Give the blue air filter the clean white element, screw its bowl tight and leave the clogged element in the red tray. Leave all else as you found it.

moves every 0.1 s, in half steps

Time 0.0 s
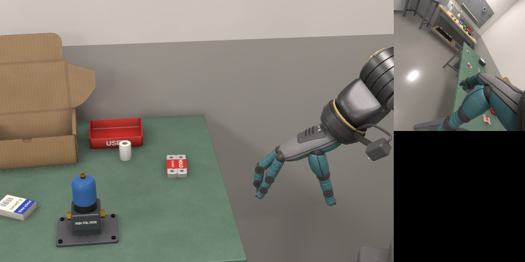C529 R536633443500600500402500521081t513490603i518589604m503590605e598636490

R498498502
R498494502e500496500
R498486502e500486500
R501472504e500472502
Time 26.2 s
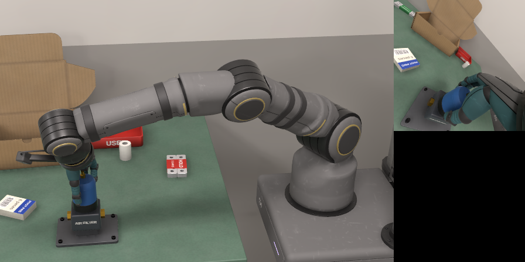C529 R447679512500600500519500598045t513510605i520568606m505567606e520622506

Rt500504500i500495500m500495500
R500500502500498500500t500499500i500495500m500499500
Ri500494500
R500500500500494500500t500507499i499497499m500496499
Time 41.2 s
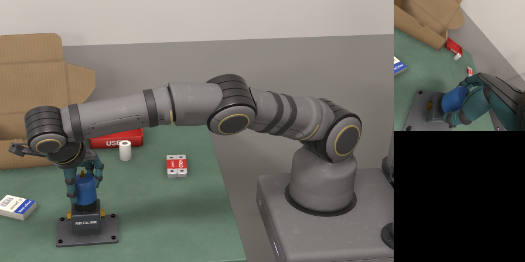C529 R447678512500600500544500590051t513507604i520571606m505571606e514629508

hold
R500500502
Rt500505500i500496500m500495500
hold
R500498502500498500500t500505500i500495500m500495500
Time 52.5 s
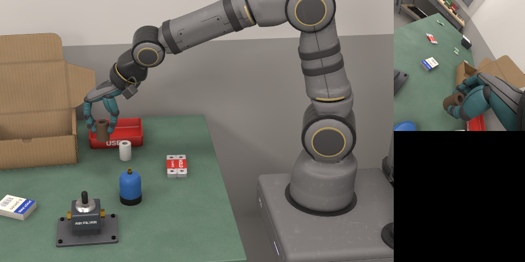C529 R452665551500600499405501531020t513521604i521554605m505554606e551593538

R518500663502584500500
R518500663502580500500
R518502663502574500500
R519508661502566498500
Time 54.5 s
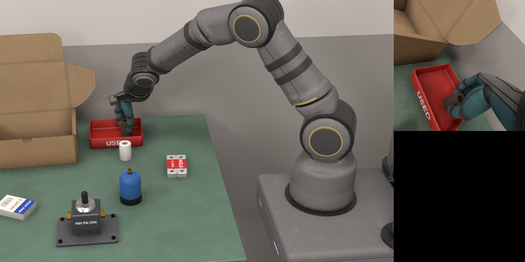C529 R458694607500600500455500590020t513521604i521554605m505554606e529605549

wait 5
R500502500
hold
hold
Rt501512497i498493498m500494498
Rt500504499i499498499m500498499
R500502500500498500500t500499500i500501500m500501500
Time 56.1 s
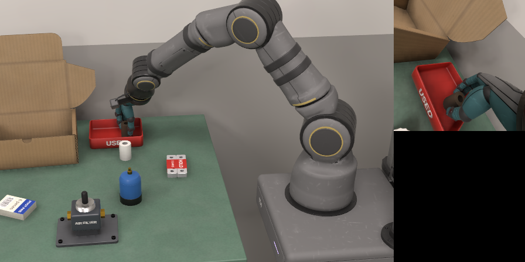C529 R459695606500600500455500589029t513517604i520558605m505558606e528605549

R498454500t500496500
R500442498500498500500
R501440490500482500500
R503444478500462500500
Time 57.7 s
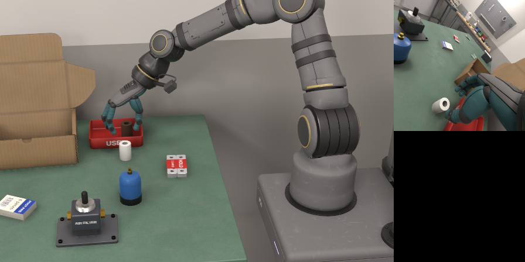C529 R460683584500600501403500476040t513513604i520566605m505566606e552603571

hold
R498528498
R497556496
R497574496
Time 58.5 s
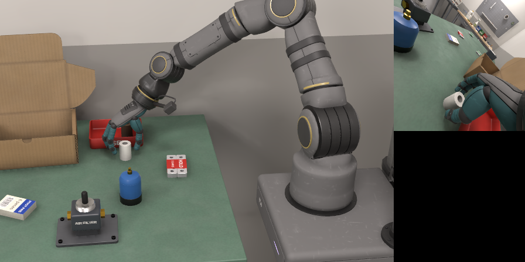C529 R460696583500600500403500476040t513513604i520566605m505566606e549608576

hold
hold
Rt500506500i500495500m500494499
hold
R500500500500498500500t500505500i500495500m500494500
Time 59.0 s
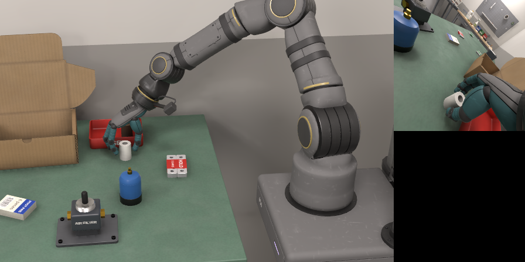C529 R460696583500600500403500476031t513518604i520561605m505561605e549608576

Rt500504500i500495500m500495500
Rt500504500i500495500m500495500
Ri500495500m500495500
Rt499504500i500495500m500495500
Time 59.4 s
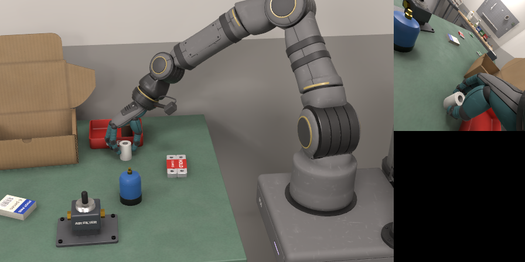C529 R460696583500600500403500475024t513520605i520556605m505557605e549608576

R498500500500498500500t499499500i500494500m500501500
Rt500504499i499498499m500498499
Rt501511497i499497498m500495498
R498500500500498500500t502517496i499495498m500493498
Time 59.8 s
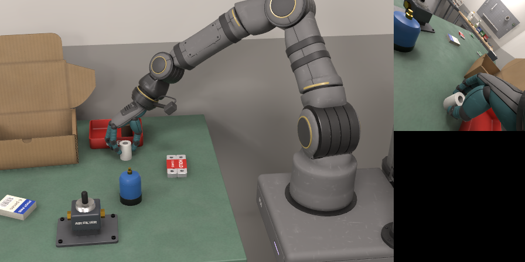C529 R460696583500600500403500474022t513521604i520555605m505556605e549608576

R498494500t501512497i499495499m500495498
R500472500t501512497m500494498
R498444498i499494498
R498408486
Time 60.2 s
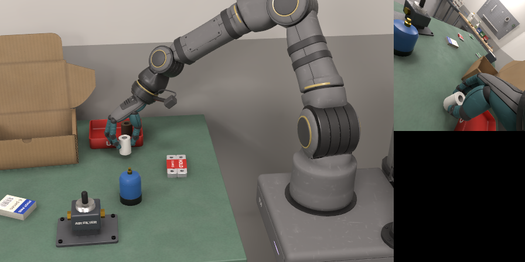C529 R459690583500600500404500474021t513522604i520555605m505556605e550607575

R494382469
R489378438t501512497
R483392407500502500500t502514496i499493498m500492497
R478422380t502516496i498492498
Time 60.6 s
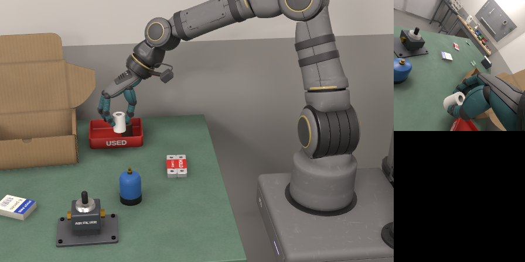C529 R458671572500600500403500474021t513522604i521555605m506556605e553598563

R475450362
R474476352
R472490348i499492498
R474498348498502500500
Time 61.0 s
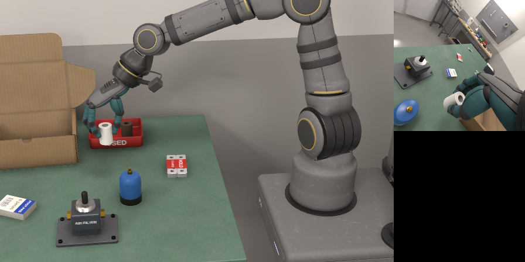C529 R453666546500600500403500475021t513522604i520555605m506556605e552594551

R472498348
R474500350
R473502356
R478510380
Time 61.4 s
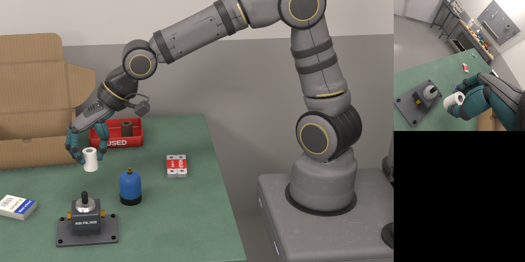C529 R449666524500600500403500475020t513522604i520555605m506556605e547594545

R485518411
R492516451
hold
hold
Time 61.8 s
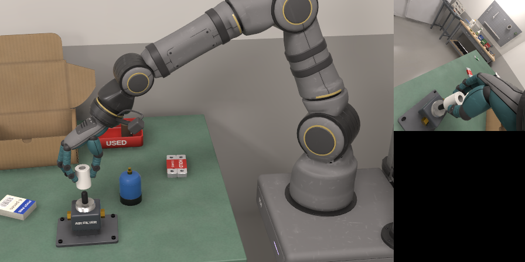C529 R447669512500600500403500476020t513522604i520555605m506556605e543596542

hold
R498500502
hold
R498508502
R500524502
R500536502
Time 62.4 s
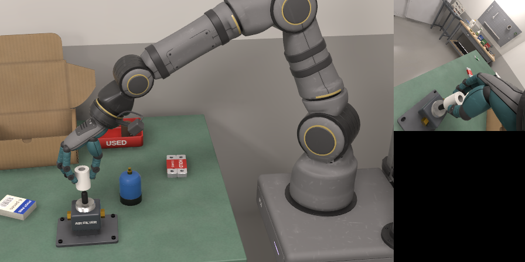C529 R447669512500600500403500475020t513522604i520555605m506556605e542596543

R500540502
R500536502502500500500
R500534500
R500526500
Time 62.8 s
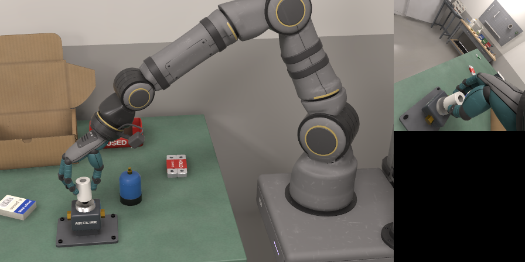C529 R447677512500600500403500476020t513522604i520555605m506556605e540597543

R500516500
R500506502
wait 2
Rt501508498i499496499m500496498
Rt500499500i500499500m500499500
Ri500501500m500501500
Rt500499500i500502500m500502500
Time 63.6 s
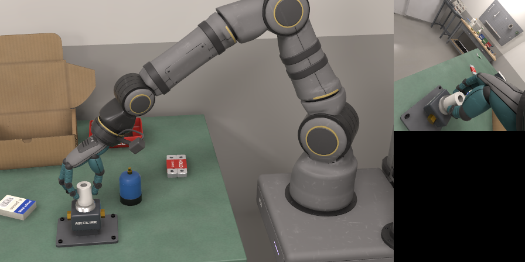C529 R447679512500600500403500476024t513520605i521556606m506557605e539597542

R500500502500498498500t500499500i500503500m500502500
R500496502t500498500i500503500m500503500
R498474502500494500500t500492500i500508500m500508500
R502452504500488500500t500487500i500513500m500513500
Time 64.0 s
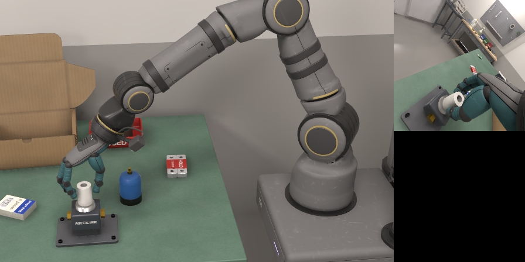C529 R447678512500600500403501474030t513517605i521560606m506561605e539597543

R515446524500470500500t500487500i499513500m500513500e527496544
R532456548500450498500e532500566
R554472583498434498500e544504586
R572488605498424500500
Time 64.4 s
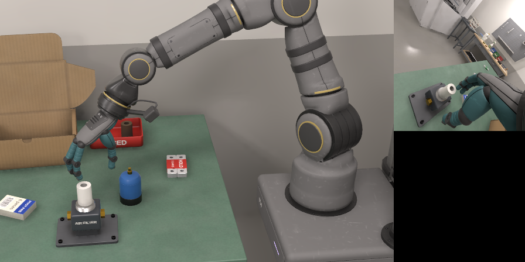C529 R453670521501600501415501447056t513505605i520573606m506573605e545597552

R579502616498420500500
R575516612498418502500
R556534583498424500500
R534546551498436500500
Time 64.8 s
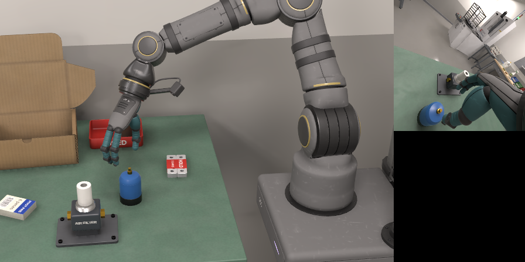C529 R464672538499600501443500418056t513505605i520573606m506574605e551603570

R515540522498458498500
hold
hold
hold
R500500500
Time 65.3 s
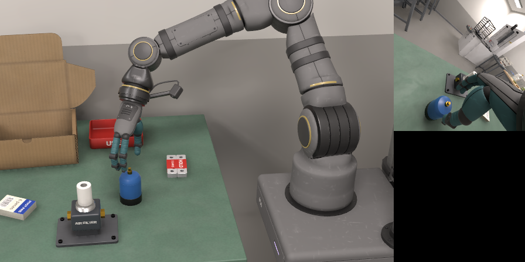C529 R466677540500600500459500409056t513505605i520573606m506574605e549608576

R500506500t499501500i500501500
R500538500t500505500i500499500m500497500
R498572500t500501500i500499500m500499500
R498592500
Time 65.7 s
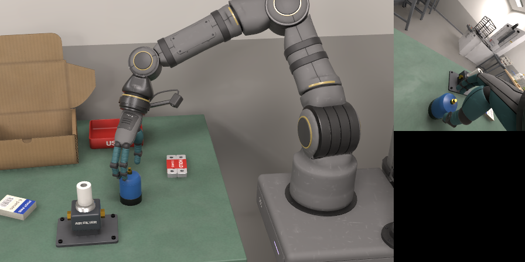C529 R466684540500600500459500409053t513507605i520573606m506572605e547609577

R500586500
R500558500502500500500
hold
hold
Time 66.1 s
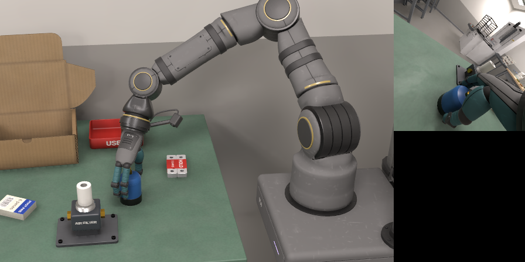C529 R466694540500600500459500409054t513506605i520573606m506572605e543613580

hold
hold
Rt500505500i500496500m500495500
R500500500500498500500
Ri500496500m500495500
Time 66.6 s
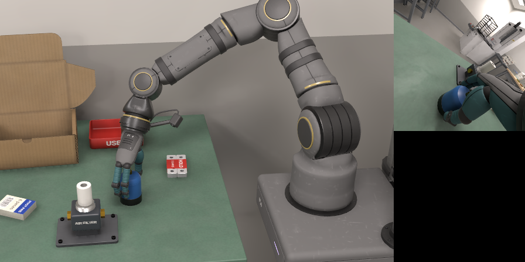C529 R467694540500600500460501409046t513510605i520569606m506568605e543613580

Rt500504500i500496500m500495500
Rt500504500i500495500m500495500
R498500500500498500500t500504500i500495500m500499500
Rt499500500i501500500m500499500
Rt500514498i500494499m500493498
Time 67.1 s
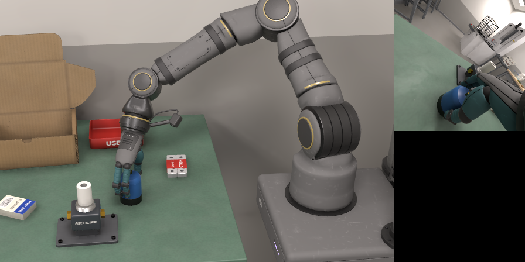C529 R466694540500600500461500408042t513511605i520566606m506566606e543614580

R500500500t502529492i499486497m499485495
R500494500500498500500t504539486i498481495m499481493
R500466500500492500500i498481495
R498432498500484500500t504538486i498479495m500479493
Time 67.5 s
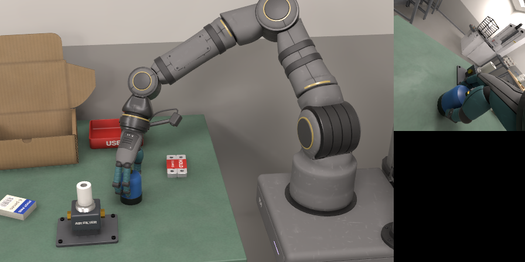C529 R467694540500600500461501408037t513515604i520565605m505564605e543613580

R493390491500472500500
R486362480500462500500m499480493
R467360454500454500500
R449378425498448500500
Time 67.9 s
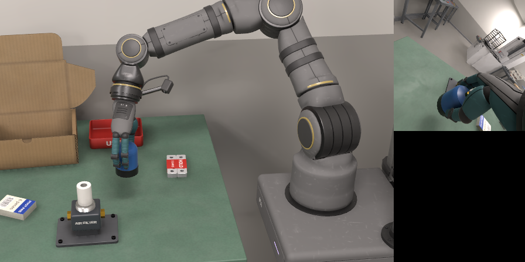C529 R464672537499600501481500402037t513514605i521564605m505563605e542611576

R428420397498446498500
R418460381500446498500
R425494390500452500500
R442510410500458502500
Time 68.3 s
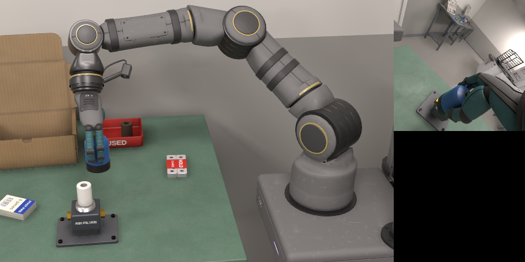C529 R452662519501600500513500401037t513514605i521564605m505563605e521619564

R466510448500474502500
R485506476
R495500495500496500500
hold
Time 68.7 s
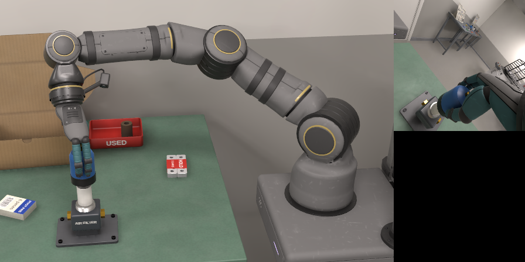C529 R447663512500600500524500403037t513514605i521564605m505563605e513625556

hold
hold
R500524500500484502500
R500548500500468502500
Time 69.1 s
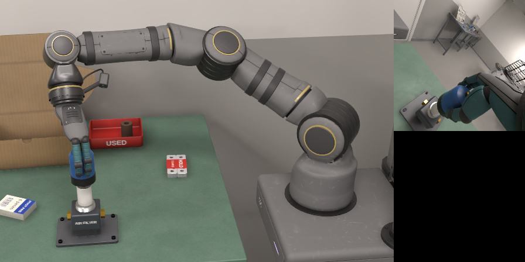C529 R447664512500600500526500404037t513514605i521564605m505563605e512625556

R500568498500454500500
R500568498500454500500
R500554498500466500500
R500540502
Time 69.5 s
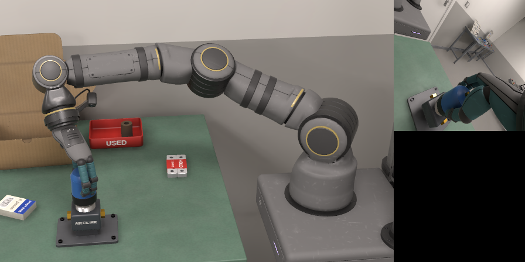C529 R447676512500600500550500413037t513514605i521564605m505563605e507633552

R500520502
hold
Rt504539485i497479494
R500502500
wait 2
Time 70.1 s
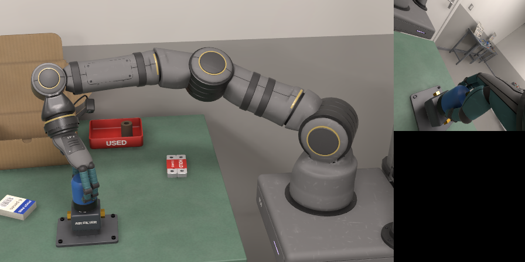C529 R447678512500600500552500415037t513514605i520564605m504563605e507634551

R500502500500518500500
R500502500500536500500
R500502502500558500500
R500502502500576500500e548452566
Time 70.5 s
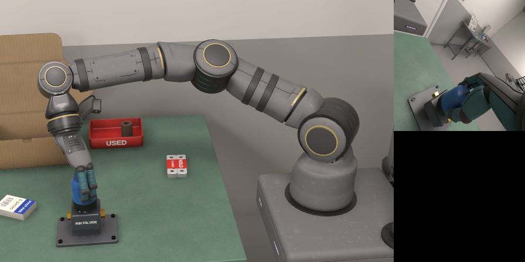C529 R447678512499600500537501407037t513514605i520564605m504563605e510631556

R500502502498598500500
R500502502498618500500
R502502500498632500500
R502502500498638500500
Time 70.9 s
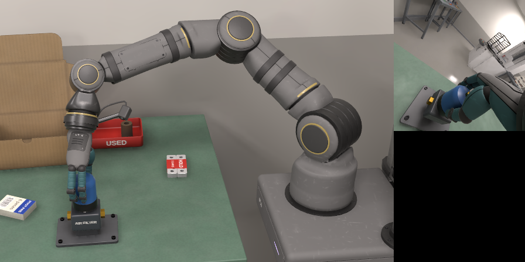C529 R447678512500600501475501403037t513514605i520564605m504563605e523618565

R502504500498638500500
R502506500500636500500
R502506502500628500500
R502504502500618502500
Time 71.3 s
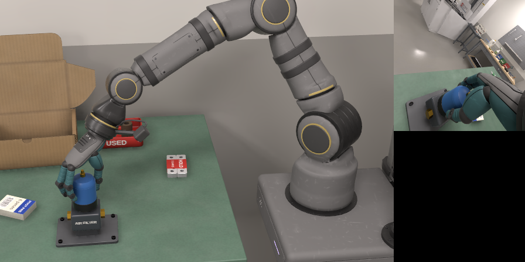C529 R447678512501600501413501451037t511514605i520564605m504563605e536600549

R502504502498610502500
R502502500498606502500
R500502500500606502500t507539485m501481494
R500502500502614502500
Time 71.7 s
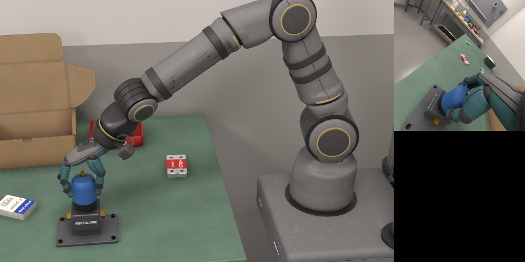C529 R447678512501600499401501512037t511514605i520564605m505564605e541596532

R500502500502626502500
R498502500502634500500
R498502500502638500500
R498502500502638500500e420568446
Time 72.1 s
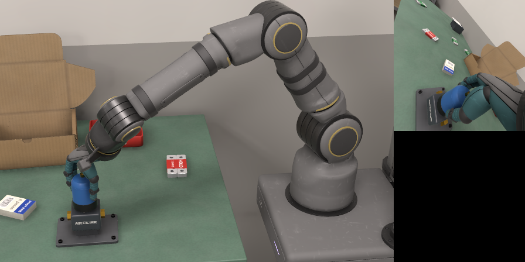C529 R447678512500600499436501577037t512514605i521564605m506563605e533602522

R498502500502636500500
R498502500502624500500
R500502500502604500500
R500502500502570500500t508539484i496479494
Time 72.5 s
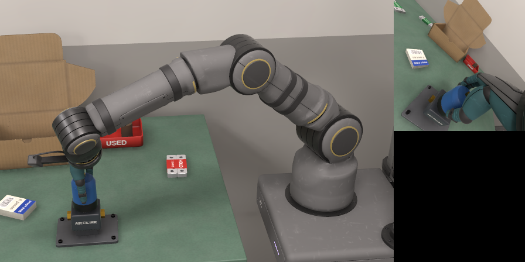C529 R448678512500600500505500600037t512514605i521564605m506564605e520615515

hold
hold
hold
hold
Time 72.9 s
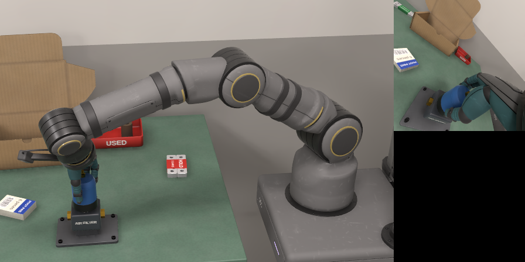C529 R448678512499600500520500598037t515514605i519564605m506563605e517619514

R498500502
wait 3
R498502502t502528492i499485497m500486496
R498502502500498500500t501509499i500496500m500496499
R496502502500484500500t500499500i500501500m500501500
R496502502500464500500t500499500m500501500
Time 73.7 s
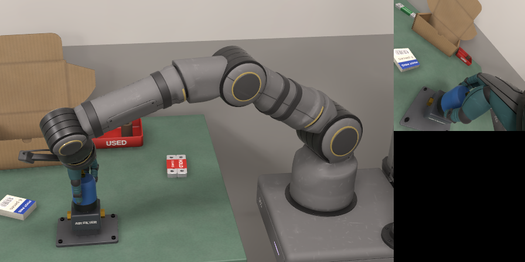C529 R447678512499600500516500599041t515512605i519566605m505565606e518619514

R498502500500428500500t500499500i499502500m500502500
R498500500500398500500t500499500i500502500m500502500
R502498500500378500500t500494500i500506500m500505500
R502496502500372500500t499494500i501506500m500506500
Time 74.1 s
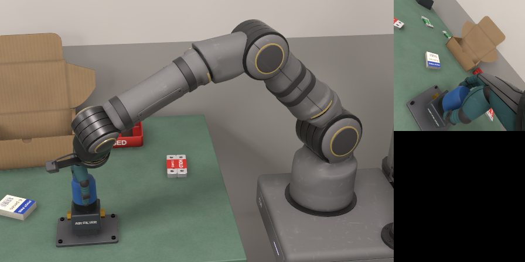C529 R447679512500600500467500594046t515510605i519569605m505568606e527607518

R502496500500370500500t499497500i501503500m500504500
R500498500500370500500t499500500i501499500m500501500
R502498500500372500500
R502498502498376500500t499501500
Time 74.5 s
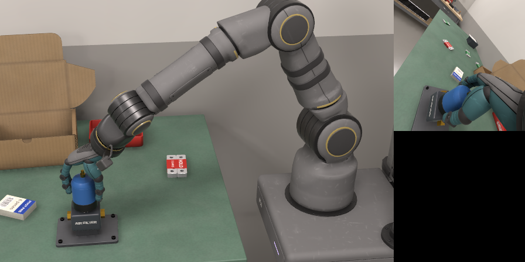C529 R448678512501600500407500536052t514507605i520571605m505571606e539598527

R500498502498384500500t499501500
R498498504498392502500
R496498503500396502500
R496500503498392500500e466526611
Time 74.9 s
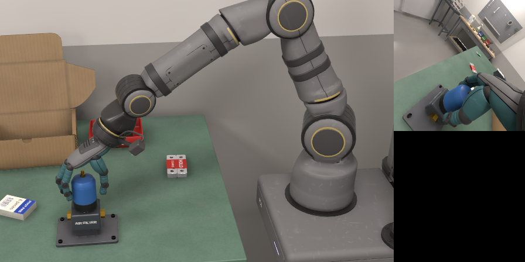C529 R448679512500600502404501472051t513507605i520570605m505571606e541596538

R494496501498386500500
R494492501494378499500
R494490501494374501500
R496492502494372499500
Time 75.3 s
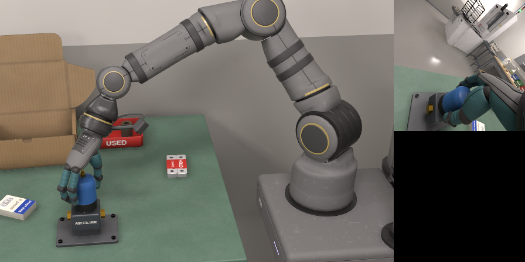C529 R448678512499600502447501415051t513507605i520570605m505571606e531606558

R498496502496370500500
R498498502496370498500
R500500504498374496500
R500502504498388496500
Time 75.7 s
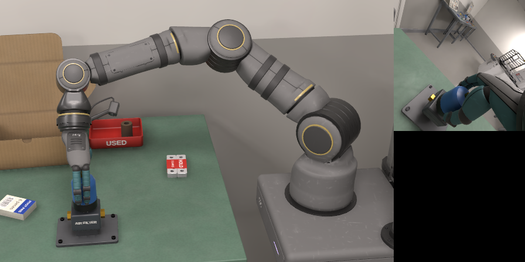C529 R447678512498600500520501402051t513507605i520570605m505571606e516623561

R502502502500408496500
R502502502500442498500
R502500502500472498500
R502500502
